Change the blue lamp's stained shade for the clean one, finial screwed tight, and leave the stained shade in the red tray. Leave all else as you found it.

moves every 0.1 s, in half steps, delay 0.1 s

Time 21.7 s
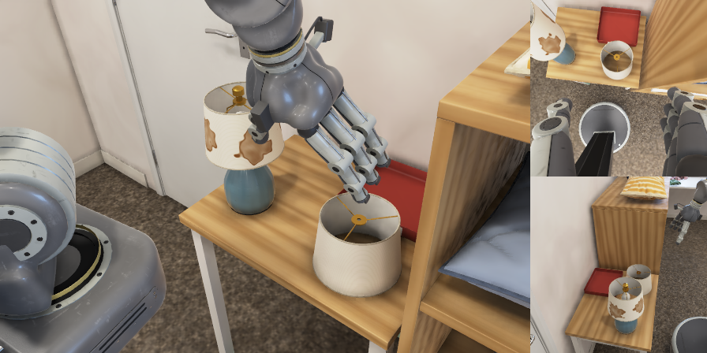C535 R510584386520593532580503440152t500408676i530590678m500590678r470590678e415470339

hold
R500494500
R500482500e500482500
R500464500e500464500
R500452500e498456501
R500450500e496458500
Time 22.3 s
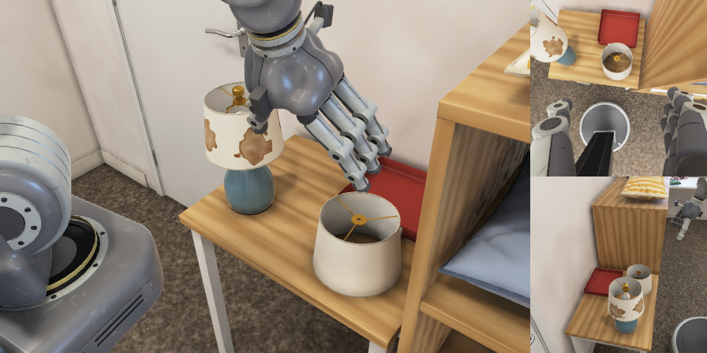C535 R510579386520593532580503440152t500408676i530590678m500590678r470590678e414467339

R500454500e499458498
R500458500e500458500
R500466500e504458500
R500480500e510464502
hold
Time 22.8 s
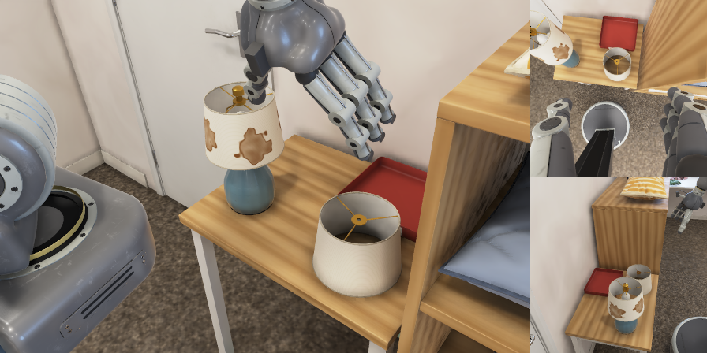C535 R510567386520593531580503440152t500408676i530590678m500590678r470590678e414455338

hold
hold
hold
hold
R496508532499506507500t500508500i500492500m500492500r500492500
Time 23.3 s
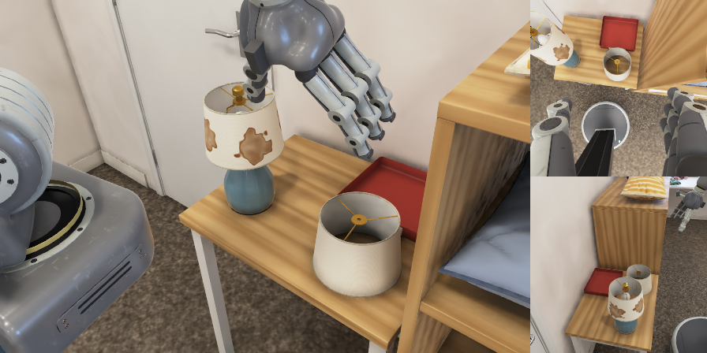C535 R510567386520593532580503440152t500408676i530590678m500590678r470590678e415453339

R492518569498514516500t500512500i500488500m500488500r500488500
R487528597497520523500t500511500i500489500m500489500r500489500
R482530607496526526500t500508499i500490499m500490499r500490499
R477530605493532520500t500507499i500489499m500489499r500489499
R475528600493534514500t500507500i500489500m500489500r500489500
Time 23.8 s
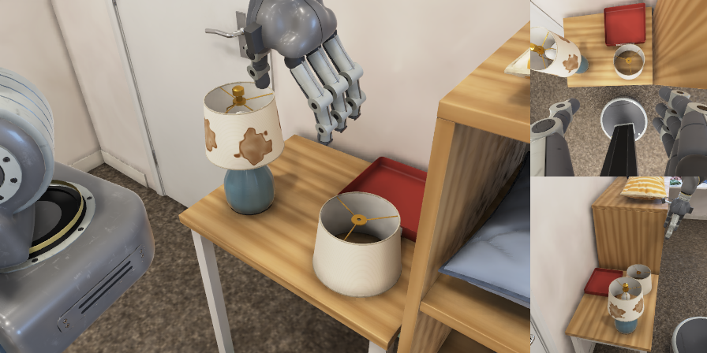C535 R507573407508596525566514426129t500422676i530574678m500574678r470574678e429452346

R473526596494534511500t500507500i500488500m500488500r500488500
R473524594493536509500t500507499i500488500m500488500r500488500
R472524592492538508500t500508499i500488500m500488500r500488500
R469524591491542508500t500509500i500488500m500488500r500488500
R468524589491544508500t500510500i500488500m500488500r500488500
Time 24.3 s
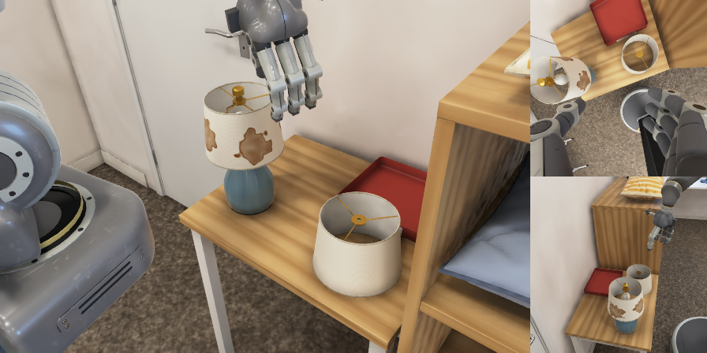C535 R499581433505599514536511407100t500432676i530555678m500555678r470555678e445454358

R466526595492546506500t500510500i500488500m500488500r500488500
R463528603492546506500t500511500i500495500m500495500r500495500
R458528607493544505500t500511500i500495500m500495500r500495500
R458530607497540503500t500511500
R457530605499534503500t500512500i500497500m500497500r500497500
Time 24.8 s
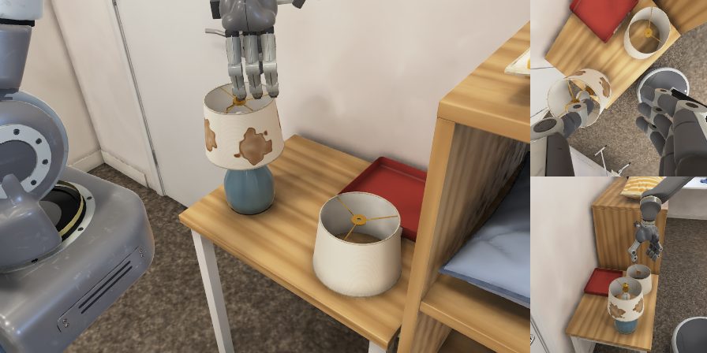C535 R488589463503600503490503401071t500448676i530542678m500542678r470542678e457464384

R457528605500530504500t500504500i500497500m500497500r500497500
R461526599499524503500t500501500i500499500m500499500r500499500
R464524589499516503500t500503500i500499500m500499500r500499500
R469520572499510503500t500512498i500494499m500494499r500495499e486540558
R477514553t500501500i500499500m500499500r500499500
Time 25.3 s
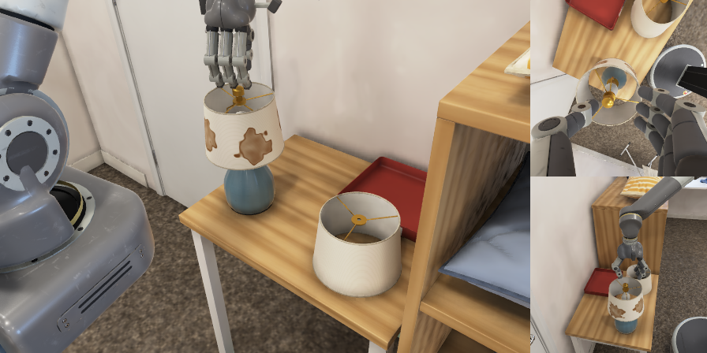C535 R478596487500600500471500404062t500455676i530540678m500540678r470540678e458476402

R487508531t500501500i500501500m500501500r500501500
hold
Ri500502500m500502500
hold
Rt500502500i500498500m500498500r500498500
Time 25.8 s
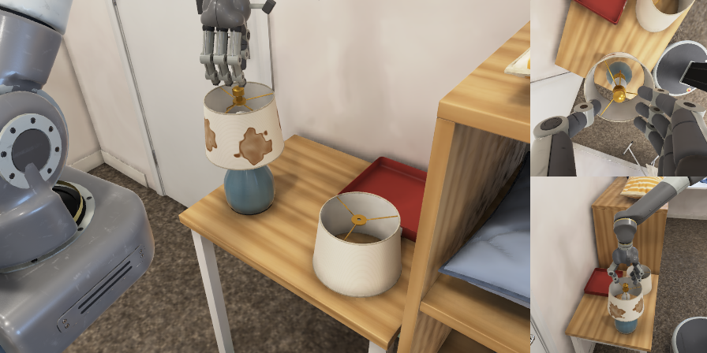C535 R476597493500600500470500405059t500458676i530540678m500540678r470540678e456480408

R502512499t500511500i500489500m500489500r500489500
R505526496t500512500i500488500m500488500r500488500e490508513
R505534496t500512500i500488500m500488500r500488500e481510517
R499534498t500512500i500488500m500488500r500488500e480512519
R500532500t500501500i500499500m500499500r500499500e482512519
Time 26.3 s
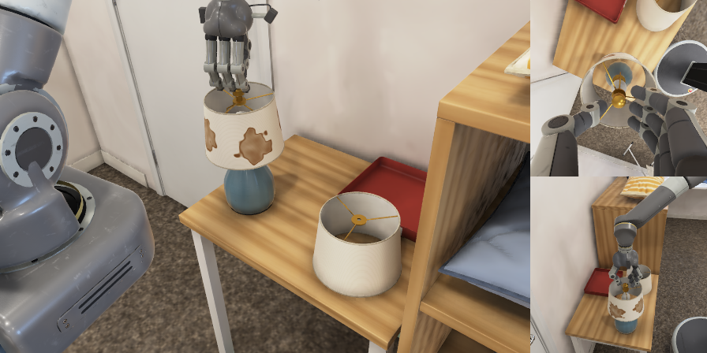C535 R476603492500600500470500405034t500470676i530527678m500527678r470527678e454481411

R502528499t500507498i500497499m500497499r500497499e482512519
R502518499t500505500i500496500m500496500r500496500
Rt500504500i500496500m500496500r500496500
Rt500498501i500496501m500501501r500496501
Rt500506498i500499499m500497499r500499499
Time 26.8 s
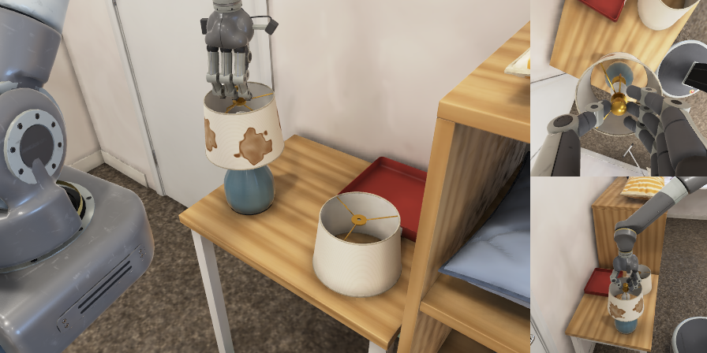C535 R477608492500600500470500405026t500475676i530520678m500523678r470520678e450484414

Rt500513495i500496498m500493498r500496498
Rt500519493i500494497m500490497r500494497
R499500498500496500500t500517493
R499500498500464500500t500517494i500495499m500488496r500495499
R499500498500424500500m500486496
R501500497500402500500
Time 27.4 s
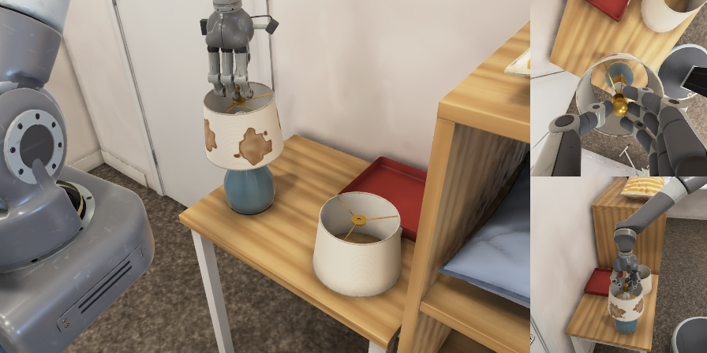C535 R476608492500600500481500402022t500479675i530514675m500524678r470514675e451484414

R500500496500396500500t500513495
R500500496499396498500t500511496i500501501m500487497r500501501
R501500497499396498500t500510497m500488497e535504490
R501500497500396500500t500509497i500502501r500502501
R503500497501396502500t500508497m500490497
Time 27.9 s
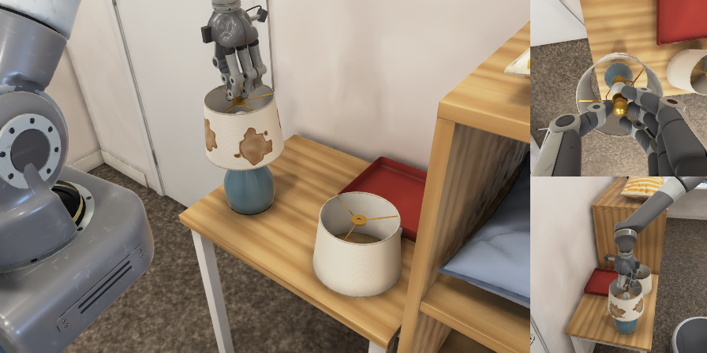C535 R476608492501600500569499428022t500479675i530513676m500524679r470513676e459484411

R503500497500396500500t500507497i500502500m500491497r500502500
R504500498500396500500t500506498i500502501r500502501
R504500498500396500500
R504500500500396500500t500508497i500501500m500490497r500501500
R503500501500396500500e534514492
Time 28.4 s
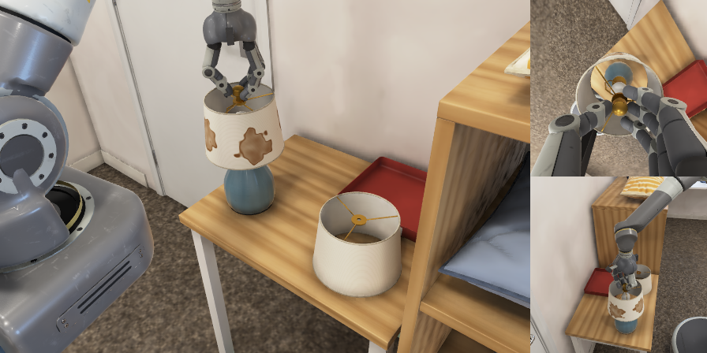C535 R476608492500600500598500518023t500478675i530515677m500524678r470515677e467486409

R503500501500396500500
R503500501500398500500t500509497i500499500r500499500
R503500501499398498500t500510497m500489497
R503500503500396500500
R502500504500396500500e532516493
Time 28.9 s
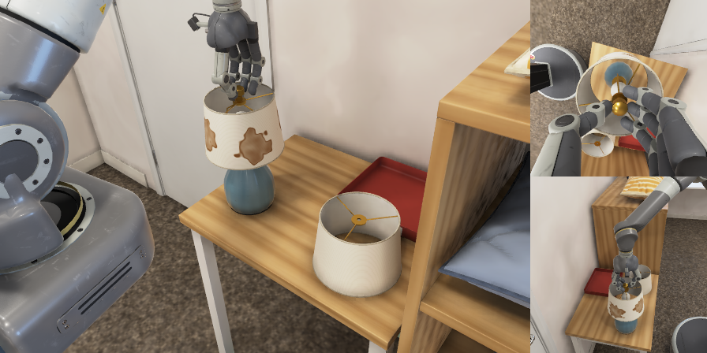C535 R476608492500600500540500591022t500478675i530515676m500524678r470515676e474489407

R502500504500396500500
R501502502500396500500t500509497
R499502503500396500500
R499502503500398500500t500508497m500490497
R499502503500396500500i500501500r500501500
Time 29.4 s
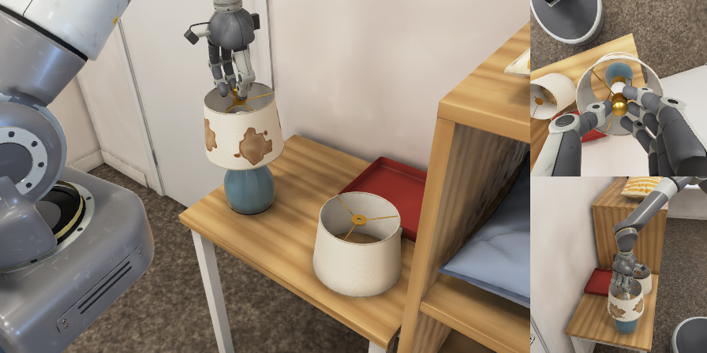C535 R477608492500600500446500584022t500478675i530515676m500524678r470515676e481492405

R497502503500396500500e524518494
R496500502500398500500t500507498
R498502501500400500500t500509497
R496502502499402498500t500510497i500499500m500489497r500499500
R496502500499402498500
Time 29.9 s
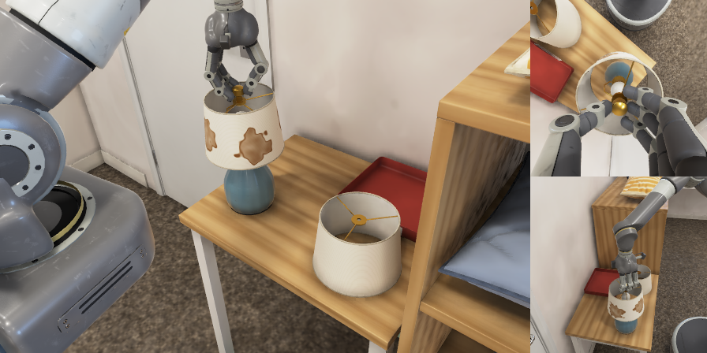C535 R477608492500600500400500494022t500478675i530515676m500524678r470515677e487496403

R497502499500402500500e520516496
R497502499498402501500
R497502499498402501500
R497502497500402500500t500508497m500490497e519518494
R497502497500420500500i500501500r500501500e529528492
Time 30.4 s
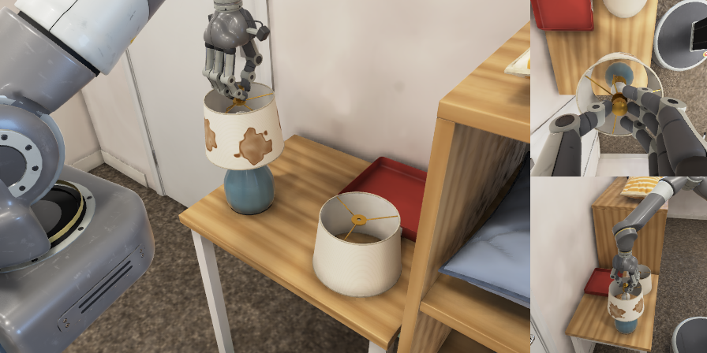C535 R477608492500600500445500416022t500478675i530514676m500524678r470514676e491500402

R499502498500458500500
hold
hold
Rt500509497i500499500r500499500
Rt500505499m500494499
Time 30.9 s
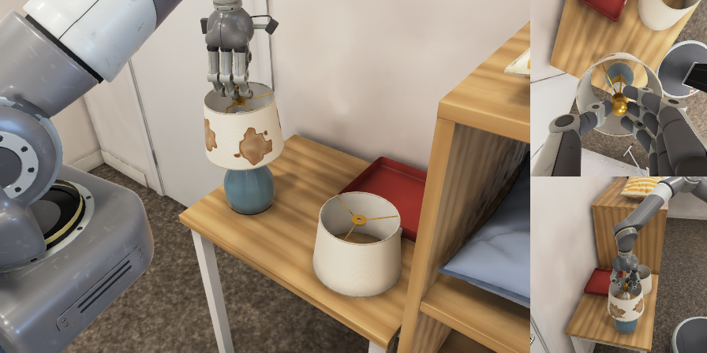C535 R477608492500600500471500404023t500478675i530515676m500524678r470515676e494503402

Rt500501500i500501500m500499500r500501500
Rt500499500i500502500m500501500r500502500
Rt500497500i500504500m500503500r500504500
Rt500496500i500504500m500504500r500504500
Rt500494500i500509501m500505500r500509501
Rt500494500i500508501m500502500r500508501
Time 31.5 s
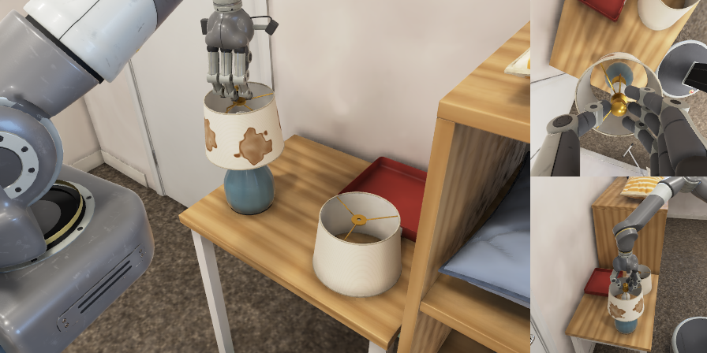C535 R477608492500600500470500404030t500474676i530519677m500527679r470519677e494503402

Rt500497500i500507501r500507501
hold
hold
R500500500500520500500
R500500500500558500500
